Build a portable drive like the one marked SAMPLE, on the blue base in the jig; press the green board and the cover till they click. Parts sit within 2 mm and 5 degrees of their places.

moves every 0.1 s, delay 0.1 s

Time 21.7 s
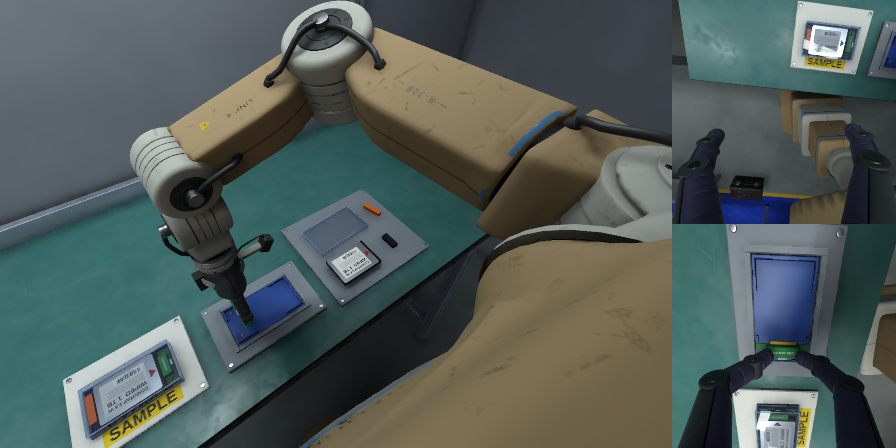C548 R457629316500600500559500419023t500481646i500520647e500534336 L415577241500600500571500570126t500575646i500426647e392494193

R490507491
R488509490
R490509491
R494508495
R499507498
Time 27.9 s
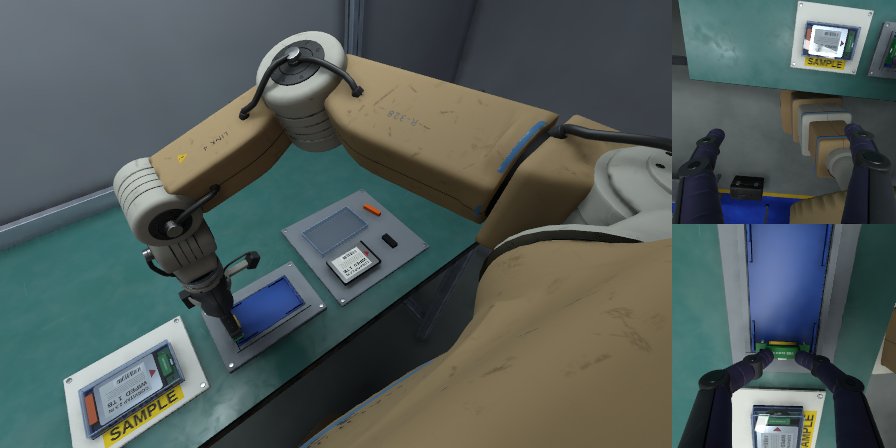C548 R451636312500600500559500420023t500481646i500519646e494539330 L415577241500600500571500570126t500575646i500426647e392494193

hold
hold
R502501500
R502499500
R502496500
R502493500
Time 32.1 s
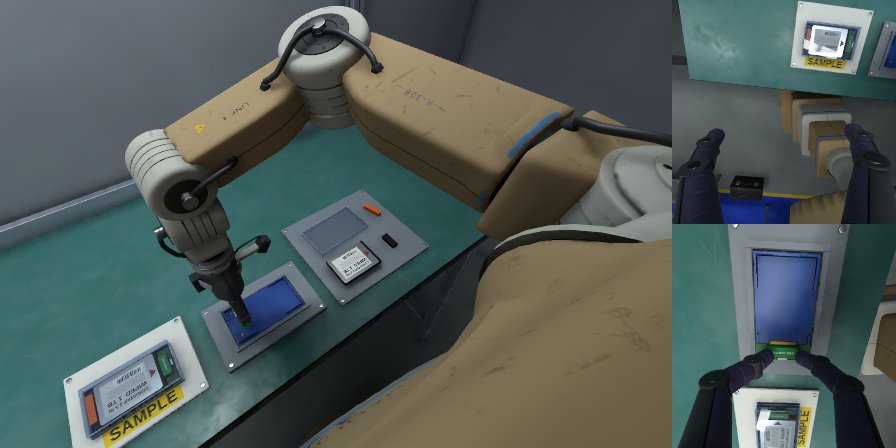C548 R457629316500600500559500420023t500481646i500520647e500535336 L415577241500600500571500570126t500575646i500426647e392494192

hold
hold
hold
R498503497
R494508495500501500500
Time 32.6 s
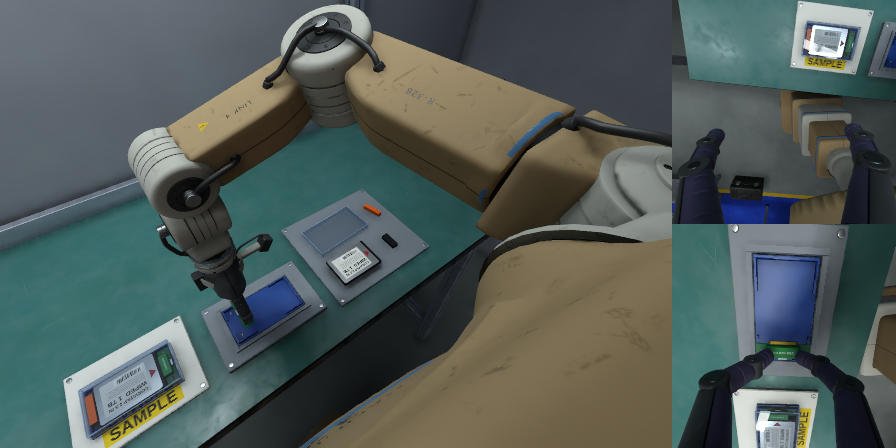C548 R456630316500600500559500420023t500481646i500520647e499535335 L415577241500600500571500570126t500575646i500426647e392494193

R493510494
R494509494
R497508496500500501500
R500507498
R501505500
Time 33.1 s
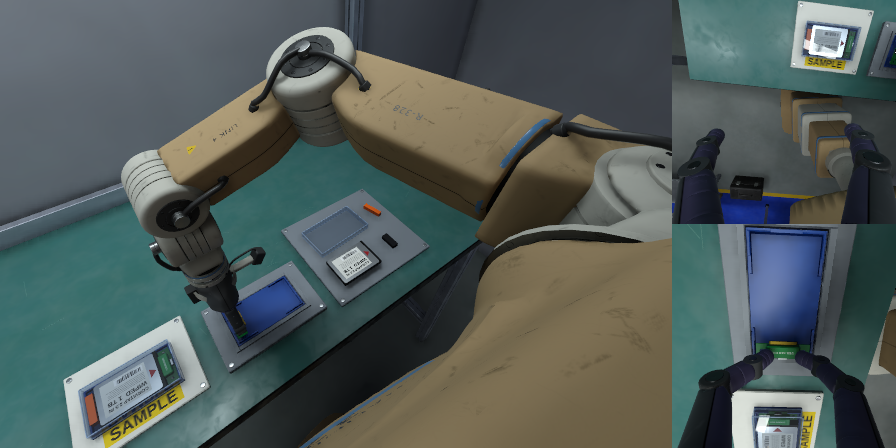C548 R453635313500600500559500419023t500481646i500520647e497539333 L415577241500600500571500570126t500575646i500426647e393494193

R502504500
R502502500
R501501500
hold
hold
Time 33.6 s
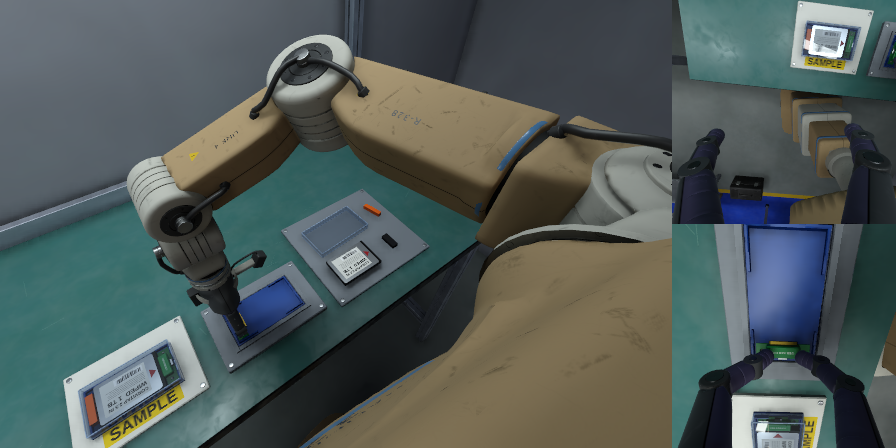C548 R453637314500600500559500419023t500481646i500520647e496540332 L415577241500600500571500570126t500575646i500426647e392494193

R502502499
R502503499
R502505500
R502506500
R502507500
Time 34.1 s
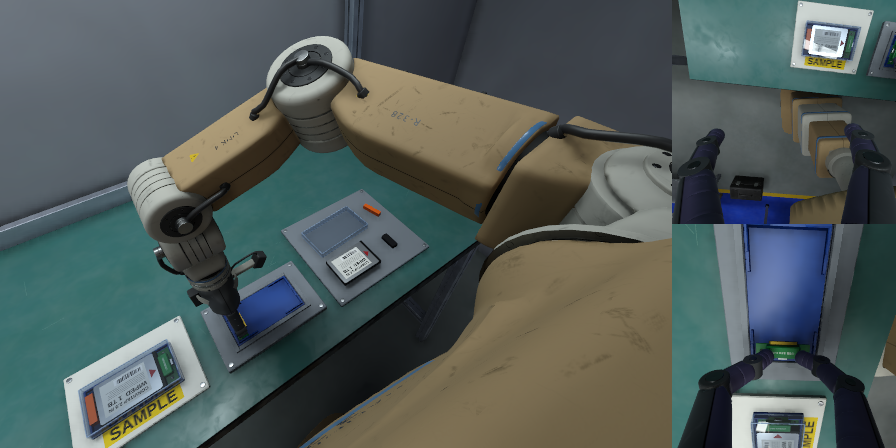C548 R453637314500600500559500419023t500481646i500520646e496541333 L415577241500600500571500570126t500575646i500426647e392494193

R501508500
hold
hold
R502506500
R502503500
R502501500
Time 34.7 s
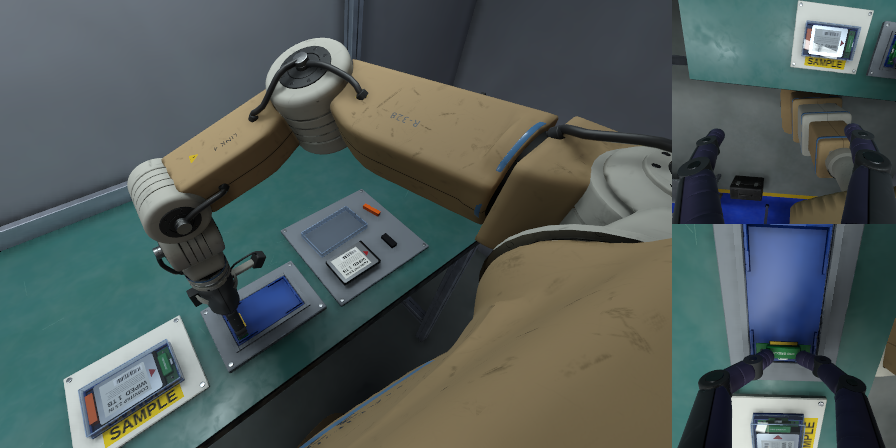C548 R453637314500600500559500419023t500481646i500520646e496541333 L415577241500600500571500570126t500575646i500426647e392494193

R502499500
hold
R502499500
hold
hold
Rt500508497i500488496
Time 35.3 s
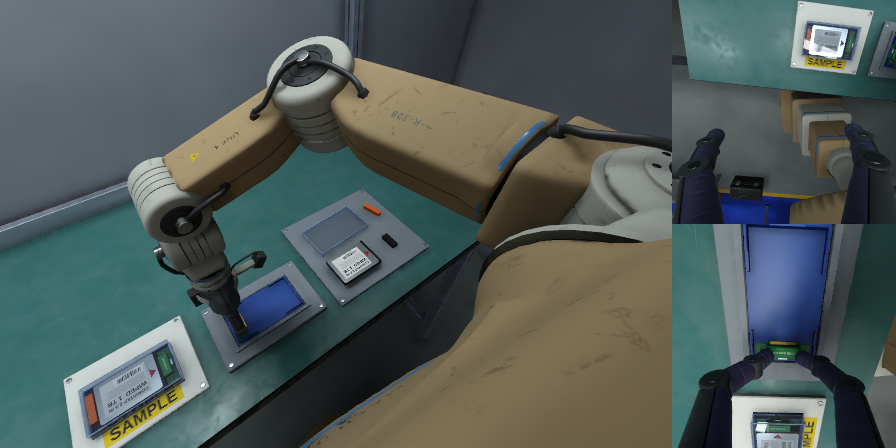C548 R453637314500600500559500419023t500481646i500520646e496541332 L415577241500600500571500570126t500575646i500426647e392494193

Rt500502499i500495498
Rt500497500i500502500
Rt500495500i500504500
Rt500494500i500505500
Rt500494500i500505500
Ri500502500
Rt500500501
Rt500501500
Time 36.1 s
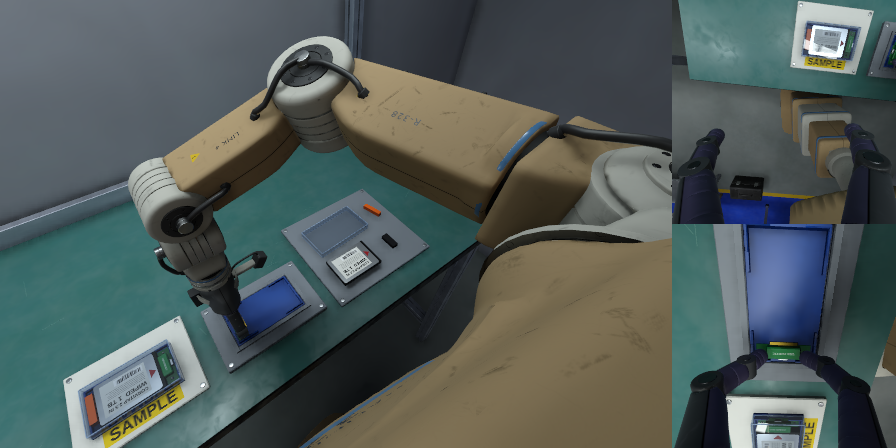C548 R453637314500600500559500419033t500475646i500525646e496541332 L415577241500600500571500570126t500575646i500426647e392494193

hold
Rt500501500
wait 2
R503491501500501500500t500487500i500512500e500493501
R507483503500504500500i500513500e505487505
R515479507500515500500
R522479511500527500500i500505500
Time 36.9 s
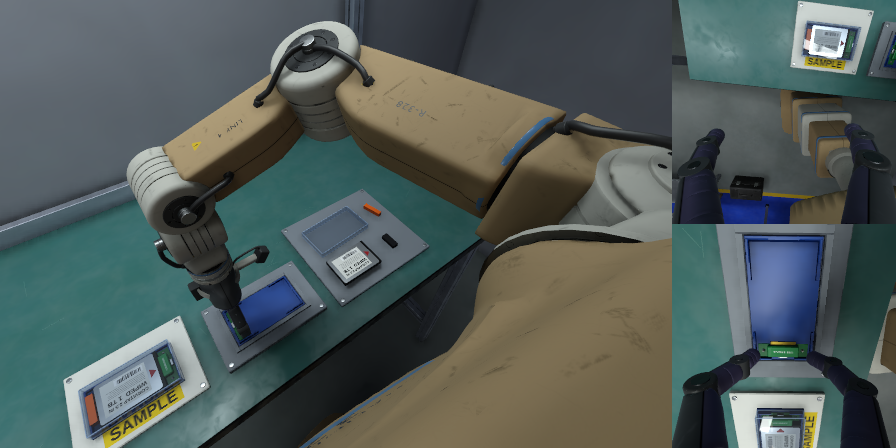C548 R456632315500600500550500414056t500463646i500536646e500537335 L415577241500600500571500570126t500575646i500426647e393494193

R526482515500536500500e524488520
R528486517500540500500e525488518
R528490516499542499500e524493515
R526493515499542499500e523492514
R524495514500541500500e521494511
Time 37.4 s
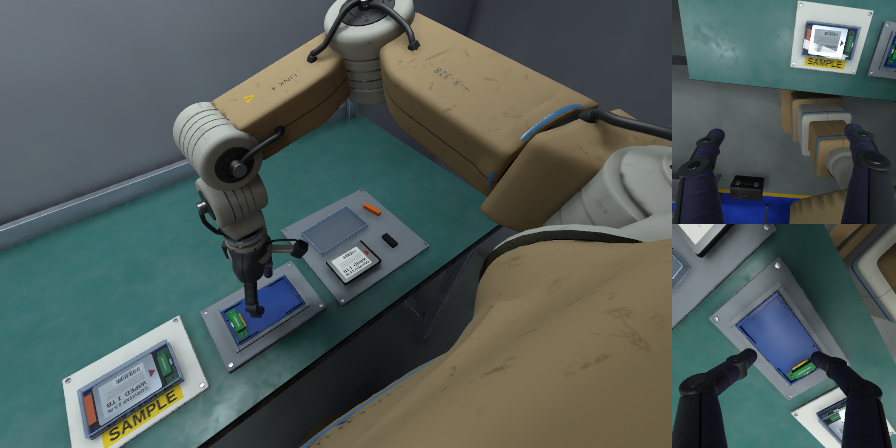C548 R471625324499600500472500404058t500462646i500537646e513532345 L415577241500600500571500570126t500575646i500426647e392495192

R524496513500542500500e521499510
R524497512499543499500
R523497512499541499500
R523499513500542500500e521496507
R523499513500543500500e520494505
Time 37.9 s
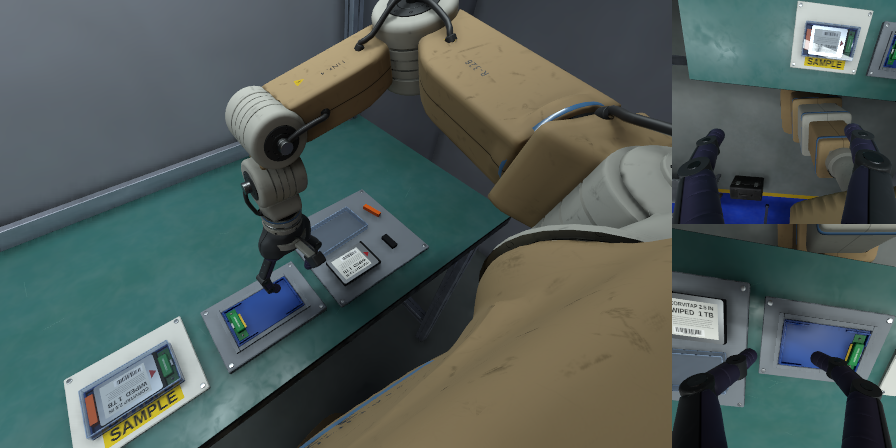C548 R482624331499600500416500446058t500462646i500537646e526531350 L415577241500600500571500570126t500575646i500426647e392494192

R523499513500542500500
R523499513500542500500
R523500513499541500500
R525502513499542499500
R526503514500541499500
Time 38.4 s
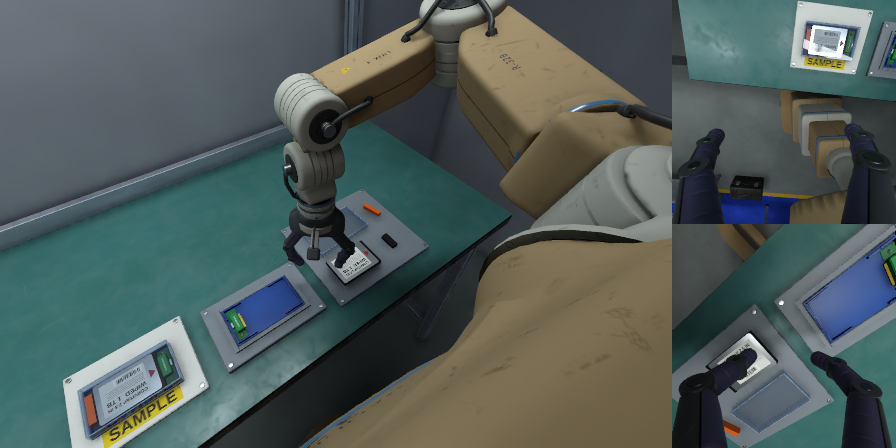C548 R495625338500600499402500521058t500462646i500537646e540532353 L415577241500600500571500570126t500575646i500426647e392494192

R527503515500542500500e529505502
R527505515500538500500e528502501
R525507514500532500500
R520507511501524500500
R515507508501516499500
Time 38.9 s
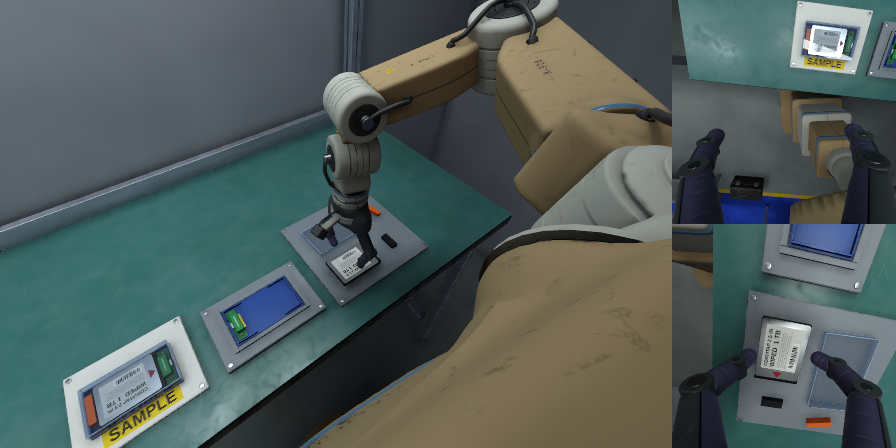C548 R508629346499600500435500576058t500462646i500537646e555535354 L415577241500600500571500570126t500575646i500426647e392494192

R508504503500508499500
R502500500
hold
hold
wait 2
R499498498
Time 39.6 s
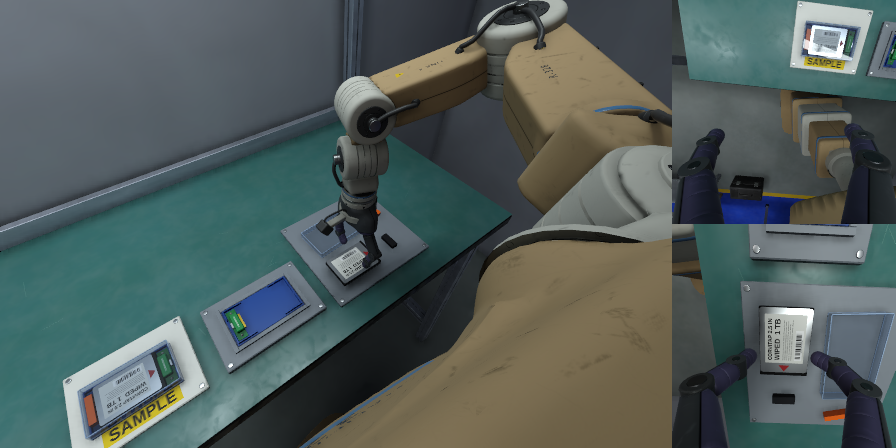C548 R510630348500600500441500581058t500462646i500537646e557536354 L415577241500600500571500570126t500575646i500426647e392494192

hold
hold
R500499498
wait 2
R500503499
R500507500501501500500
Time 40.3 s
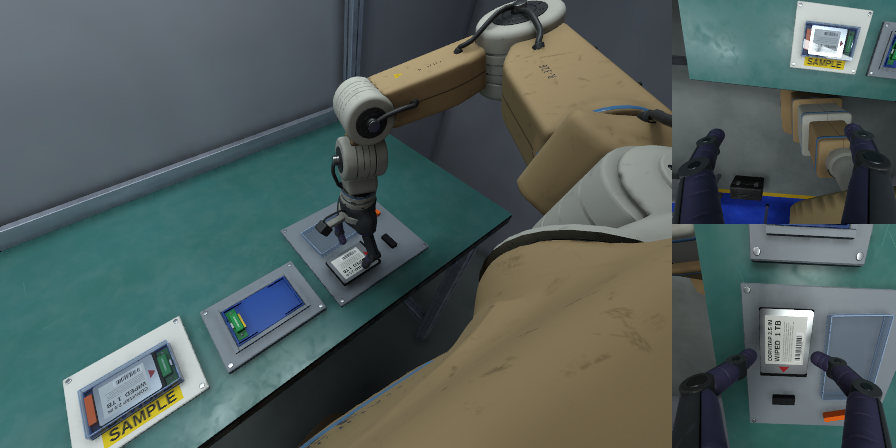C548 R509631348500600500441500581058t500462646i500537646e556537354 L415577241500600500571500570126t500575646i500426647e392494192

R501510500
R501511499
R501510499
R500506499
R500503499
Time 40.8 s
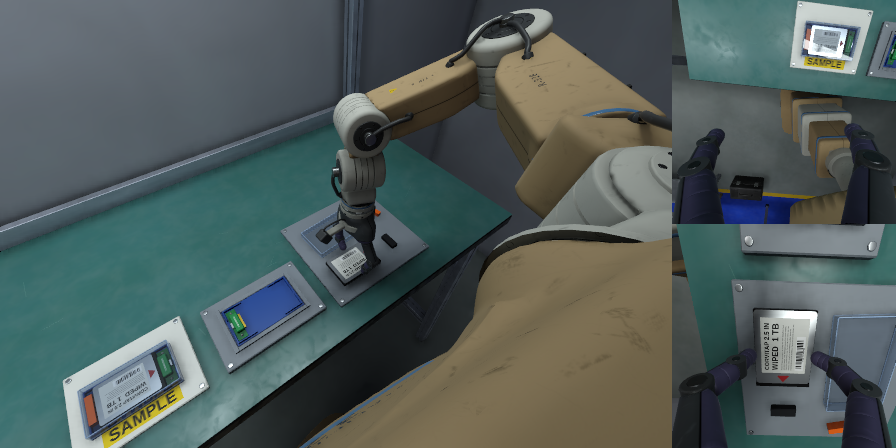C548 R509637348500600500441500581058t500462646i500537646e555540354 L415577241500600500571500570126t500575646i500426647e392494192

hold
hold
Rt500505500i500495500
hold
Rt500505500
Rt500505500i500495500
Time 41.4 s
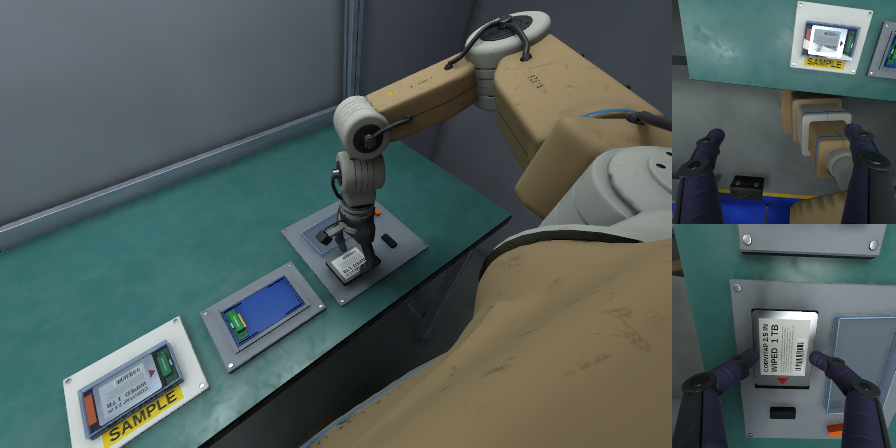C548 R509637348500600500441500581052t500466646i500534646e555540354 L415577241500600500571500570126t500575646i500426647e392494193

Rt500505500i500500501
R501500498t500505500
Rt500504499i500495499
Rt500508498i500486497
Rt500513496i500479495
Rt500514496i500478495
hold
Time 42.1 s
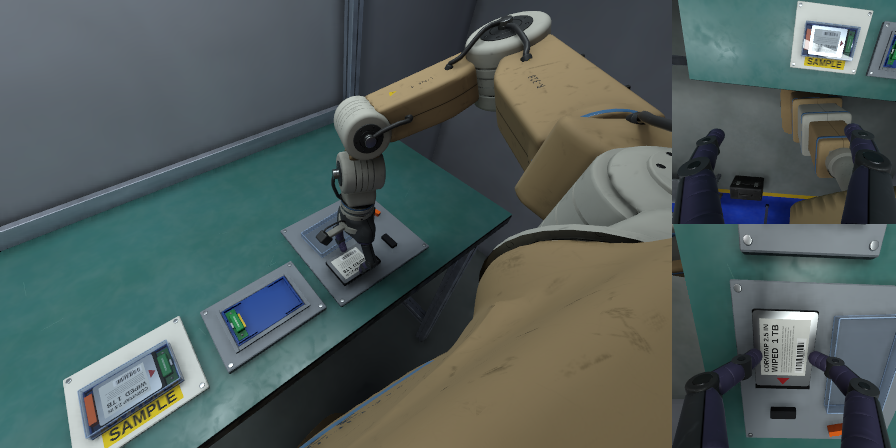C548 R509637348500600501441499581050t500468646i500535647e555540354 L415577241500600500571500570126t500575646i500426647e392494193

hold
R499492498500499500500
R496484496500496500500
R491480493500485500500
R486480490500473500500
R481483488500464500500e479489500
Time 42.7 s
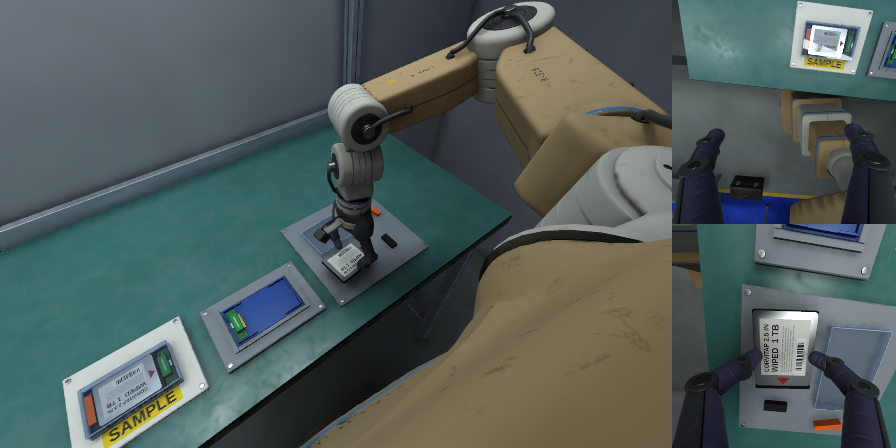C548 R506630346499600501425499566050t500468646i500535647e552536354 L415577241500600500571500570126t500575646i500426647e392494192

R479487487500460499500e476488501
R480491488500459499500e474491499
R481493488500459500500e477495498
R482495488500458500500e478494498
R483496489500458500500
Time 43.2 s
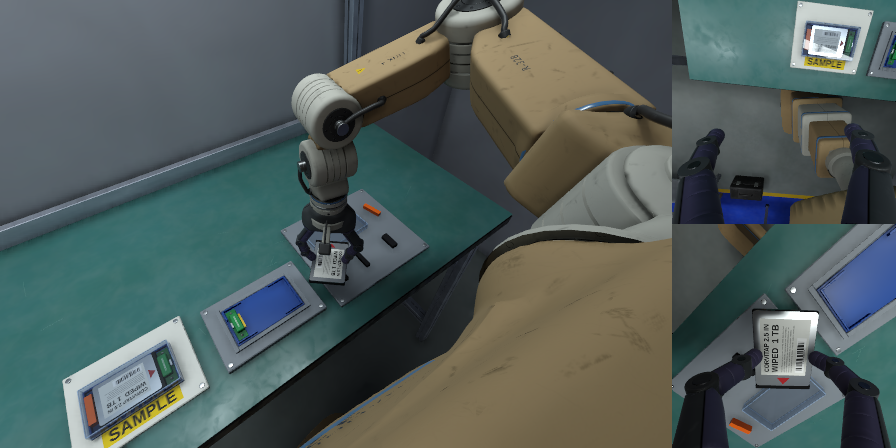C548 R495626340500600500400500495050t500468646i500535647e540532353 L415577241500600500571500570126t500575646i500426647e392494192

R483497489500458500500
R484499489500459500500
R483499489500458500500
R483499490501459500500e478496494
R483500489501458500500e479495494
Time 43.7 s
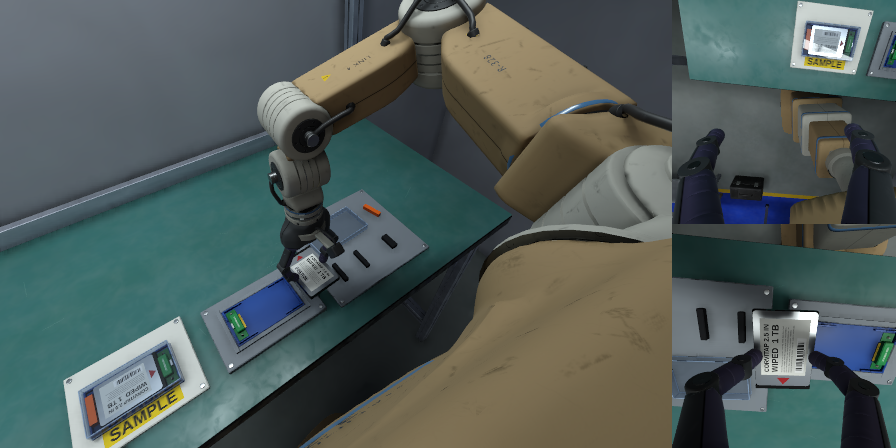C548 R485626334500600500434500425050t500468646i500535647e529530351 L415577241500600500571500570126t500575646i500426647e392494193

R483500489500459500500e478496492
R483501489500459500500e480497493
R482501489500459501500e479498491
R481503488500458500500e476499489
R481504488501459500500e477500489
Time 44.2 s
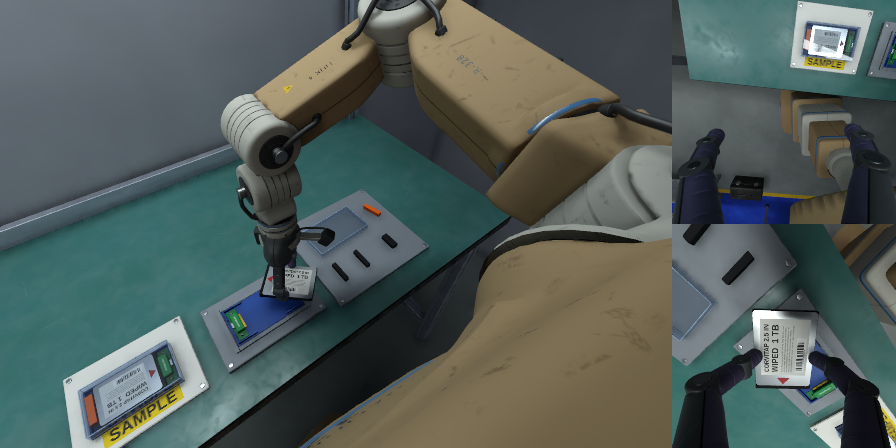C548 R474628328500600500513500401050t500468646i500535647e517528346 L415577241500600500571500570126t500575646i500426647e392494192

R481505487500462501500e478500488
R482506488500467500500e478503488
R485506491500475500500e481505489
R490506493500483501500e488504493
R496504496500492501500
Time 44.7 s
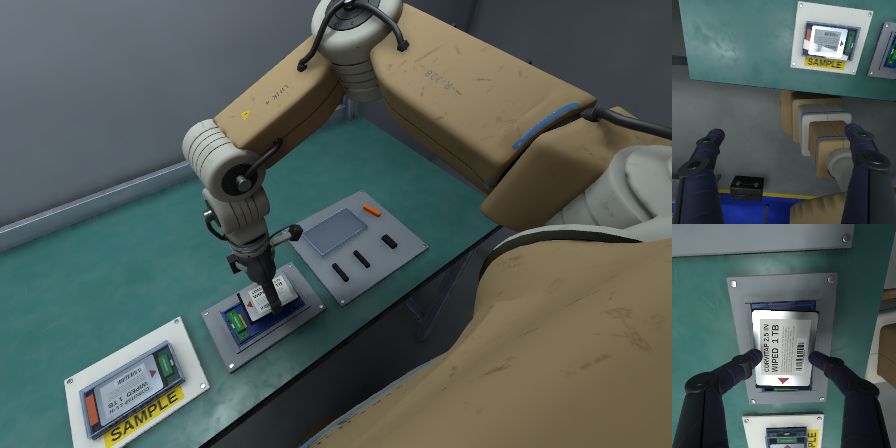C548 R467632324500600500556500417050t500468646i500535647e507530341 L415578241500600500571500570126t500575646i500426647e392494193

hold
hold
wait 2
R501498500
R502498500
hold
